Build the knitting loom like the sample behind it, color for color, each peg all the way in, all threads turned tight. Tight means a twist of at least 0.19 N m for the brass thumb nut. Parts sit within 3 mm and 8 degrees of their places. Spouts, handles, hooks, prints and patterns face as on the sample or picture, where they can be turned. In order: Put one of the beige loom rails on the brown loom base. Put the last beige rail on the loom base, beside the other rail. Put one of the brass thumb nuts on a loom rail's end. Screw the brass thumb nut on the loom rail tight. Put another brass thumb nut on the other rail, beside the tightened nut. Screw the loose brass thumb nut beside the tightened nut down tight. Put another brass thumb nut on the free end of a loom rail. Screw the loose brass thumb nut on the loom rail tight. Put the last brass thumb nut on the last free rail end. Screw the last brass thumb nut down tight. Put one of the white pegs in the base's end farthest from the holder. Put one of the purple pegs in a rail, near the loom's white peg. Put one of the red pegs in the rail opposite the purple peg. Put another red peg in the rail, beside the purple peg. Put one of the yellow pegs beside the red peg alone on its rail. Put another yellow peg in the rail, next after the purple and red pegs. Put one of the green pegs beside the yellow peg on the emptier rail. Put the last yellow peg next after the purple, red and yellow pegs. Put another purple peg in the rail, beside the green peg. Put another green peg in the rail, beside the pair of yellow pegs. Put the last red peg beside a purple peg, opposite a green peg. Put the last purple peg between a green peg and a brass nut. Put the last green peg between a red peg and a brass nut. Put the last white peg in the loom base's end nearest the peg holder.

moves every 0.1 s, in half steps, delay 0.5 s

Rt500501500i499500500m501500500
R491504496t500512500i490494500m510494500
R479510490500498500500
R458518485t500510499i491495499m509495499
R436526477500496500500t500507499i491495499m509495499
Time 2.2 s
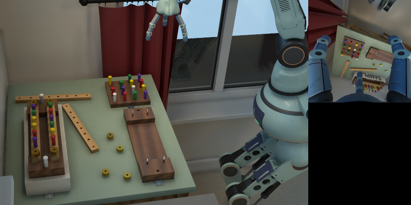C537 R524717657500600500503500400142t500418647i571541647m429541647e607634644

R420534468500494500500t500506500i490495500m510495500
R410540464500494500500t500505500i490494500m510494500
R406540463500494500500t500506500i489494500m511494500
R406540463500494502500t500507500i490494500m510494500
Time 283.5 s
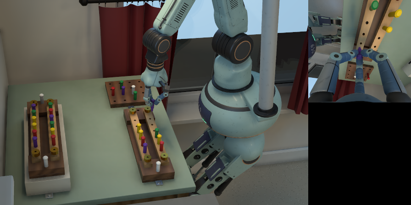C537 R512758598499600501400499506007t500488646i510506646m491505646e560631631

R500512498
R500506500
hold
R500502500
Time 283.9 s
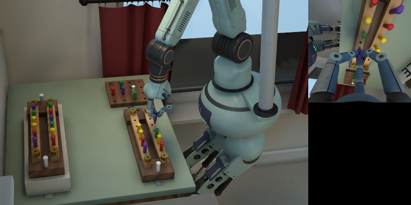C537 R515759582499600501400499506007t500488646i510506646m491505646e556633624

hold
hold
R500508500
R498516500
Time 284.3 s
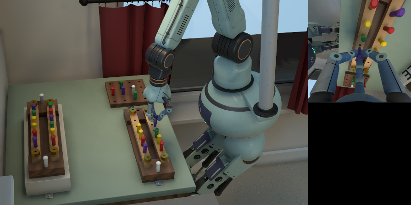C537 R515762580500600501400500506007t500488646i510506646m491505646e554634622

R498520502
R498518502
R500514500t500512494i485491491
R500510500
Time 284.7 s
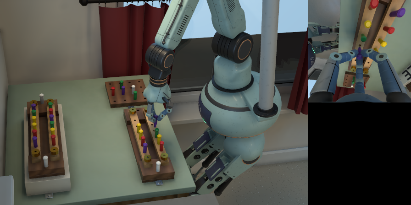C537 R515762581500600500400500506007t500488646i510506646m491505646e554634622

hold
hold
R500502500
R500506500
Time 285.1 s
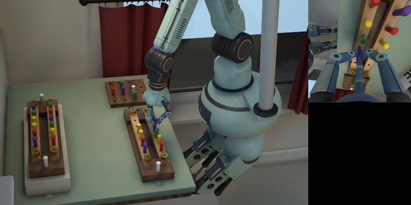C537 R515766581500600500400500506007t500488646i510506646m491505646e552636620

R500508500
R500512500
R500512500
R500512500
R500516500
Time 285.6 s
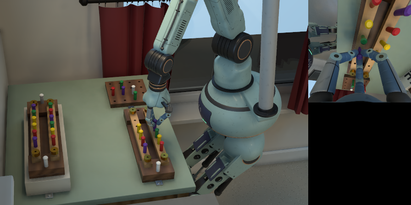C537 R515767581500600500400500506007t500488646i510506646m491505646e551636619

R500516502
R502516502
R502516500
R500516500
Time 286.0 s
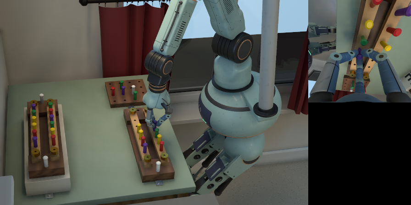C537 R515769581499600500400499506007t500488646i510506646m491505646e550637618

hold
hold
R500508500t500508496i488493493m512493493
R500504500t500503499i496497498m504498498
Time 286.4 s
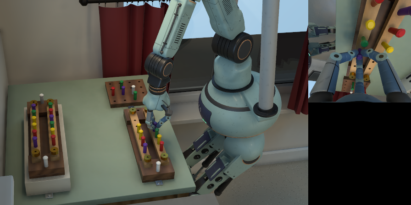C537 R515771581499600500400499506007t500488646i510506646m491505646e549638617

R500504500t500499500i501500500m499500500
R500500500t500497500i502502500m497501500
R500488500t500495500i504502500m496502500
R500470504500498500500t500492500i506504500m493504500
R493454522500496500500t500495500
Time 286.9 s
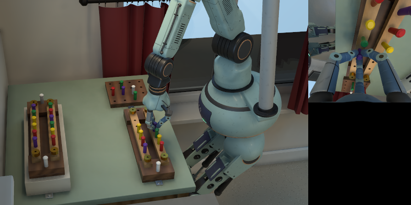C537 R515771581499600500400499506007t500488646i510506646m491505646e549638617

R485450545500492500500i503502500
R476472573500488500500t500500501
R469496595500484500500
R465510603500482500500
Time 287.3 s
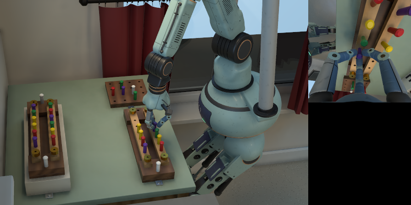C537 R515769581500600500400500506015t500484646i513508646m487507646e549637618

R465514605500482500500
R467514605502482500500
R467514603502482500500
R467516603502482500500
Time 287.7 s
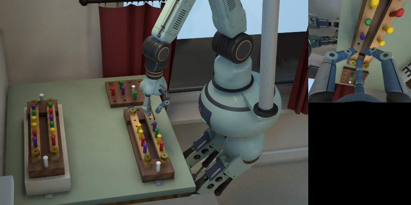C537 R511761593499600500400499499025t500480646i517510646m482510646e555633626

R467516599502482500500
R473516583502486502500
R480518561502490502500
R487516538502494500500
